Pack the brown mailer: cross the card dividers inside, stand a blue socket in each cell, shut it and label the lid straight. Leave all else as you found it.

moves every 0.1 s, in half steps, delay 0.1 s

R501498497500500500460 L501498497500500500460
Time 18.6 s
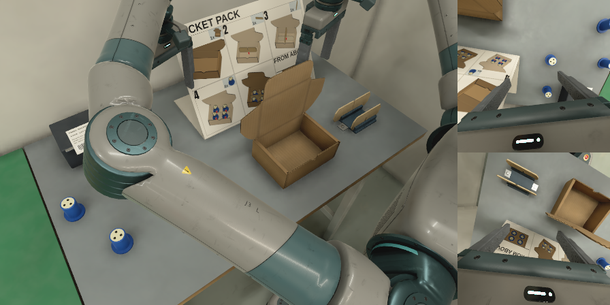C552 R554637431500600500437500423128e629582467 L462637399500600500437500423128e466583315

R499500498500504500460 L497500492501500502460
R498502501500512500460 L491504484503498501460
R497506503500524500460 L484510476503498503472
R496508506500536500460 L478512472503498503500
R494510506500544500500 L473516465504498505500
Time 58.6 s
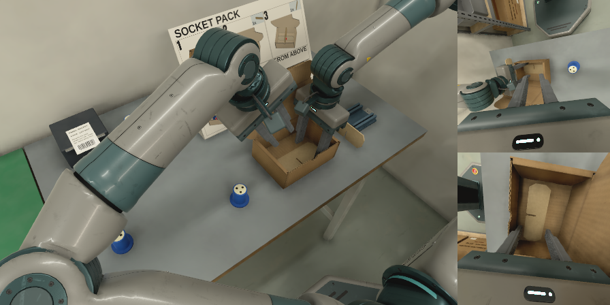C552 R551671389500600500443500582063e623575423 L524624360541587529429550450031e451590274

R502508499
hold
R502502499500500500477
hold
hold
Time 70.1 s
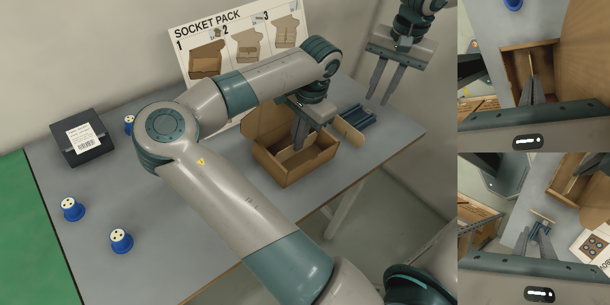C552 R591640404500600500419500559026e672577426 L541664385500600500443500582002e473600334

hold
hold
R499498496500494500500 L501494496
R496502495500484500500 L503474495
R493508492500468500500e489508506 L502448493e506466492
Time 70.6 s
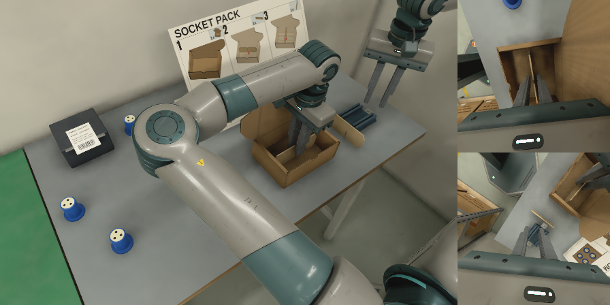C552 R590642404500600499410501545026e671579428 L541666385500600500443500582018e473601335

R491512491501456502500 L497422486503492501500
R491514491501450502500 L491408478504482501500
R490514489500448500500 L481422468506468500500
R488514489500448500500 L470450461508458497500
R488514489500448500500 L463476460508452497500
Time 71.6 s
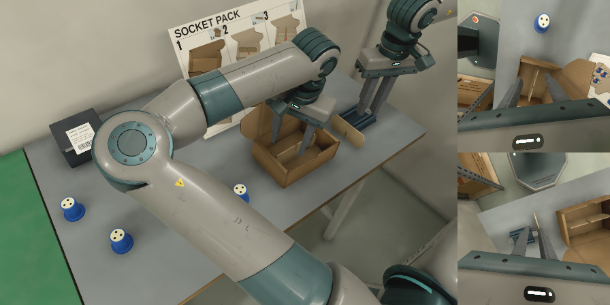C552 R586647401500600499401500485026e665585431 L533651375499600508415495553060e466589319

R489520491500448500500 L461498458508448497500e473488437
R491524491501450502500 L461498458510448499500
R493528492500454500500e482522510 L459498459510448499500
R493532492500462500500 L459498459510448499500
R496532493500474500500 L459498459508450497500
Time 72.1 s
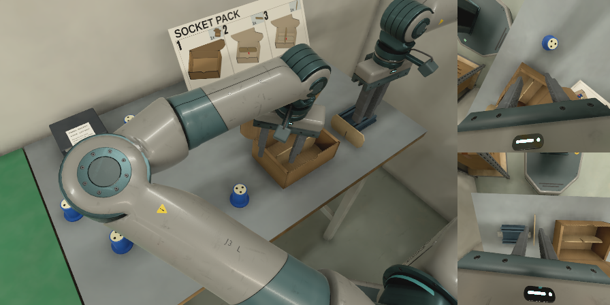C552 R584652399500600499413500450026e661589433 L525651367496599514401494516060e460587306

R496530495 L459500459508450497500
R499520496 L458498461508450499500
L458500461510448499500
L456500462510448499500
L454500463510448499500
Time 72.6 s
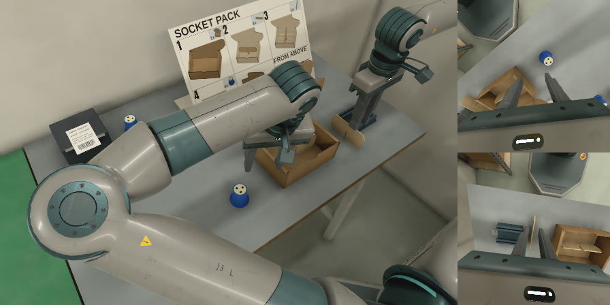C552 R583657399500600499418500443026e660592435 L516651359492598519402496481060e456586294

L451502468510448499500
L450504470508450499500
L456516475508454497500
L461526479506462498500
L475532487504474499500e489516480
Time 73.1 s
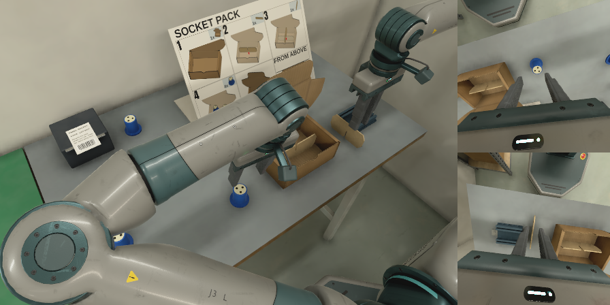C552 R583657399500600499418500443026e660592435 L507652354487597521414499450060e453588284

L487530492
L495520497
hold
hold
L501500497
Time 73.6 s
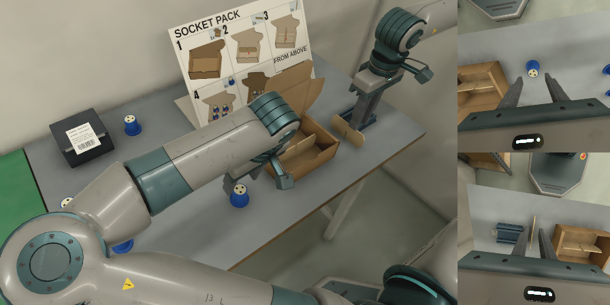C552 R583657399500600499418500443026e660592435 L504657353485597521418500443060e452590281

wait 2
R502516499
R502532499
R504548501
R504552501 L502498499
R504544499
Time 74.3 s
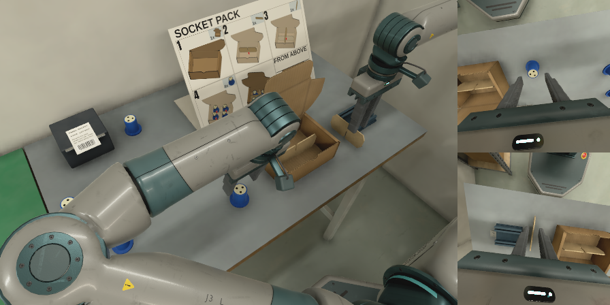C552 R583661399500600499418500443026e660594436 L504657352485597521418500443060e452590281

R504532499
R502518499
R502508499
hold
R501500497500500500474
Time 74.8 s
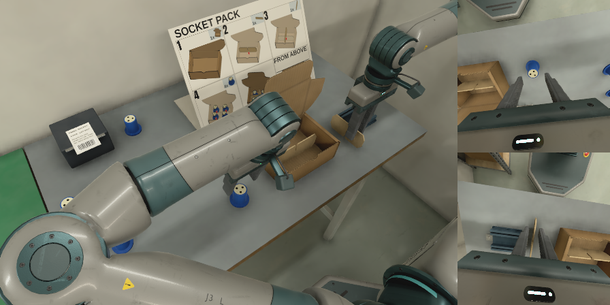C552 R583667399500600499418500443026e659598437 L504657352485597521418500443060e452590281

hold
hold
hold
R502494499
R502474499e502480493
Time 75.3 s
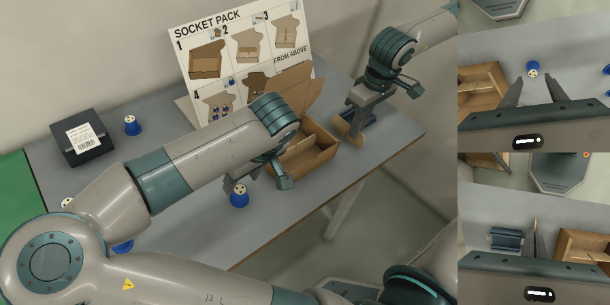C552 R583667399500600499418500443002e659598437 L504657352485597521418500443060e452590281

R502446499
R499406498
R494380494
R466378482e465428476
R436396467
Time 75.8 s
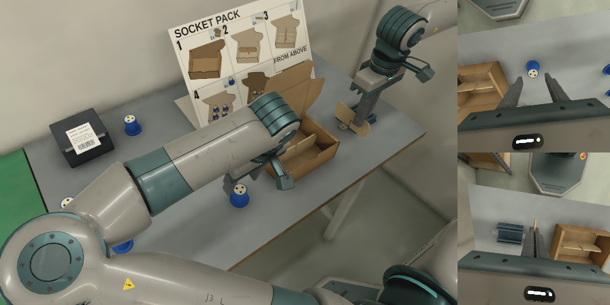C552 R583653399500600499418500443002e660592435 L504657352485597521418500443060e452590281

R401430451
R379462439e359454475
R365488431e347468471
R363504432e348478467
R378516437
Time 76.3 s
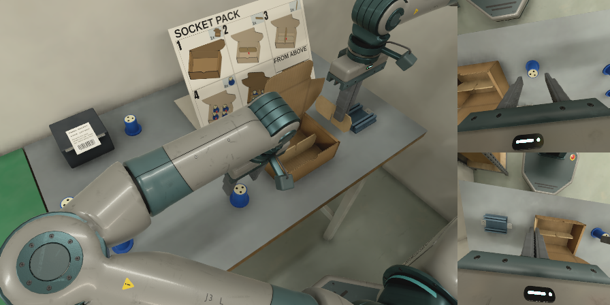C552 R563643389501600499418501443002e640580430 L504657352485597521418500443060e452590281

R396524446
R426526461
R451520474
R475512487
R491506492501498502500
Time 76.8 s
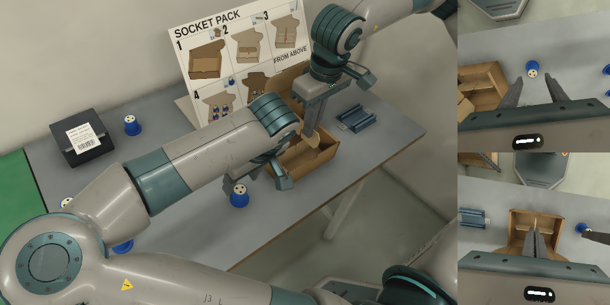C552 R545647381501600499418500443002e619580425 L504657352485597521418500443060e452590281

hold
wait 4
R504498501
R505498503
hold
hold
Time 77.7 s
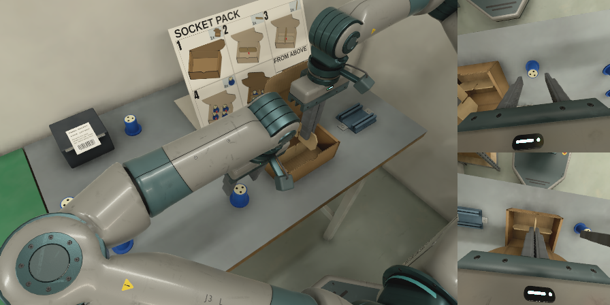C552 R544647380500600500418500442002e617580424 L504657352485597521418500443060e452590281

hold
hold
R504518499
R503536497
R503550497
R504554499e493526511 L502502499
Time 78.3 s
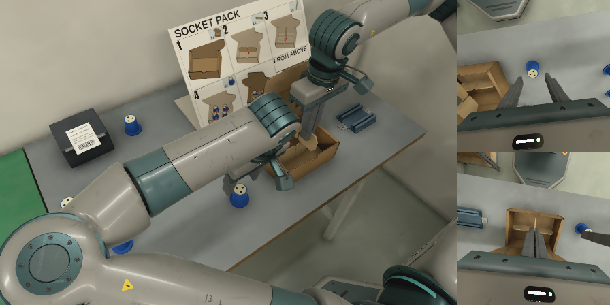C552 R545649381500600500418500442002e617581425 L504657352485597521418500443060e452590281

R504554499 L502516499
R504552499 L504534499
R502550499 L504548499
R499548503 L503554501
R499542503 L503546501
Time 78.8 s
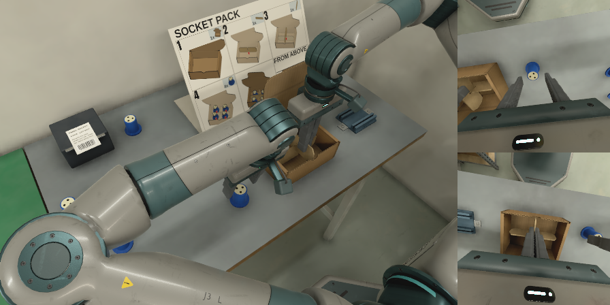C552 R545660380500600500418500442002e616586427 L504661352485597521418500443060e451593282

R497534503 L502534499
L504520499
R500510500
hold
R503500501500500500514 L502498499500500500462
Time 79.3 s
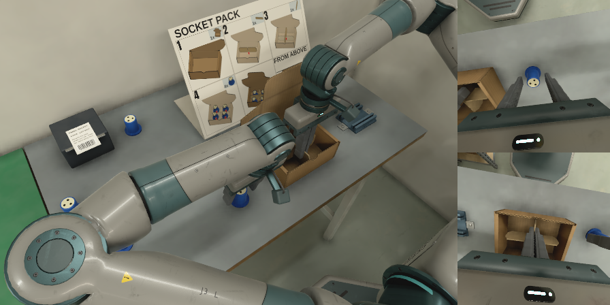C552 R544666381500600500418500442002e614590428 L504668352485597521418500443060e450597284

L502498499
hold
hold
R504494499 L502494499
R504476499 L502478499
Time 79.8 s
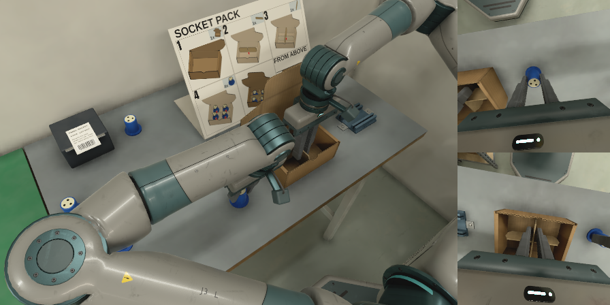C552 R544666381500600500418500442016e614591428 L504668352485597521418500443033e450597284

R504452499501502502500 L502456499
R509418503501506502500e521456489 L502426499
R522396508500512500500e535442486 L504402501
R540400520500524500500e556442492 L508384504
R558418527500536500500e571452499 L515378512
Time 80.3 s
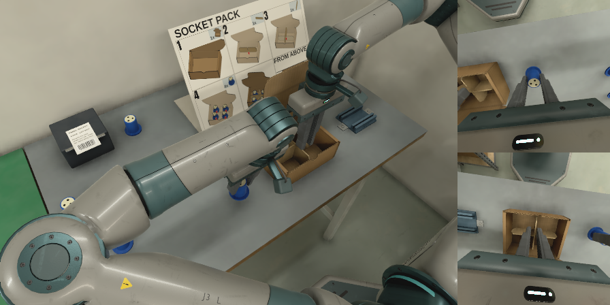C552 R546655382500600500416500445016e617585427 L504657353485597521418500443033e451592282

R571438535500544500500e584464506 L527388529501500502500
R578450537500548500514e589470506 L542408549
R578454539500550500500e590474504 L557436570
R578456539500550500500e592478503 L568460585
R575458542499550498500e589482502 L576484595
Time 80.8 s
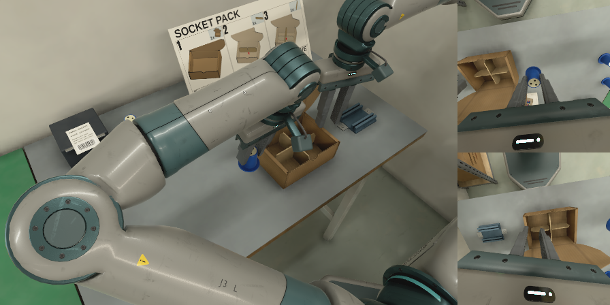C552 R559643389499600500404499472030e633577427 L510639360485597521418500443033e457580287

R574462545499550498500e589486500 L579502598
R573466547499550498500 L575522593
R570468551500550500500 L568536585e549500602
R566472554500550500500 L555544570e539510584
R563476557500550500500 L543546553e529516568
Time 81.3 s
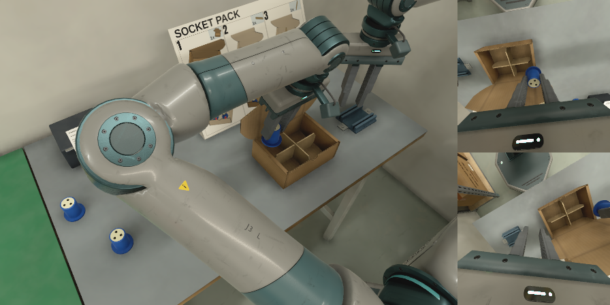C552 R573636398500600499400500506030e651574427 L524641378485597520418499442033e468575309

R558480561501550497500 L529538537e518518549
R558482565501550497500 L520530521e511516532
R554486568501550497500 L510518511e504510518
R551490570502548499500
R544492563502542499500
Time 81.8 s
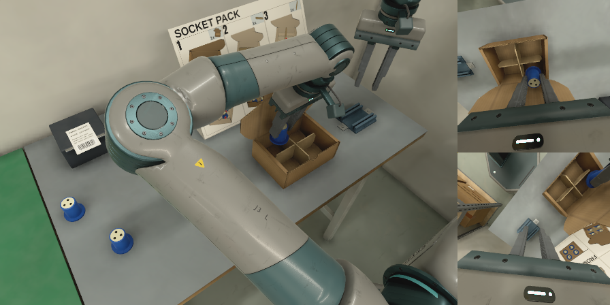C552 R584633411500600499408500538030e666574426 L529648385485597521418500443033e472577319

R535496556500536500500
R526498540500526500500
R518498528500518500500
R509498514502510499500
hold
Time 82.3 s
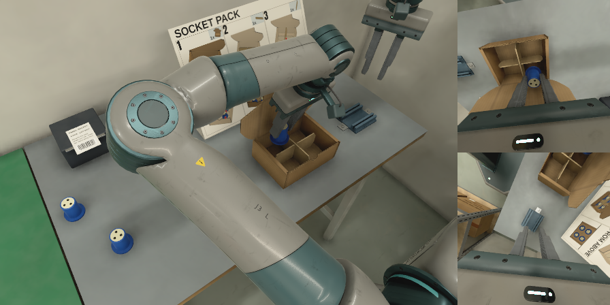C552 R590632420500600499418500557030e674577426 L529648385485597521418500443033e473577319

hold
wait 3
R499498496
R496498495
hold
hold
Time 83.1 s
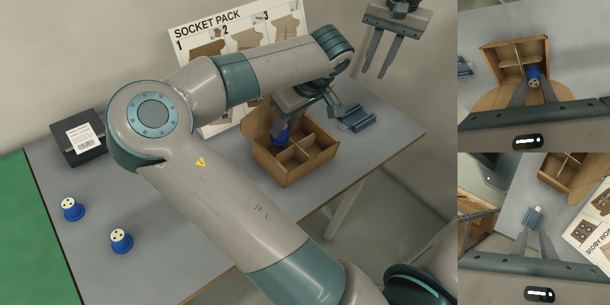C552 R590632421500600500418500558030e674577426 L529648385485597521418500443033e473577319

hold
hold
L498516501
L495534504
L492564507
L492584507
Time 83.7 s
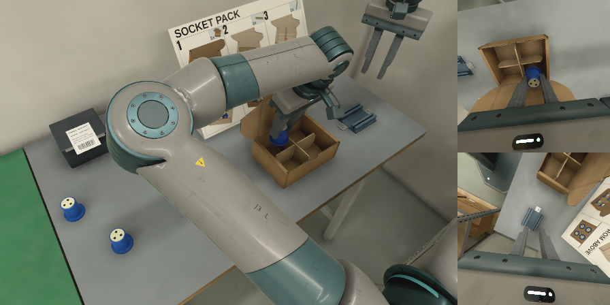C552 R590632420500600500418500558030e674577426 L529650385485597521418500443033e472578320

L495586504
L498574501
L499552498
L499534498500500500510
L499520498
